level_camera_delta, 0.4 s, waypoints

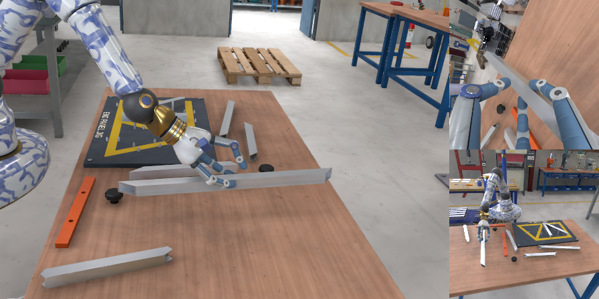R 43 486 918, 79 61 2, -61 79 -2, 33, tips 0 -34 146, 18 8 150, -19 7 150. Base. Camera 604, 2 42 91, 100 -6 0

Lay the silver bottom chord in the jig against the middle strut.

R419487639500453501485i486495494m515496494 B500500500
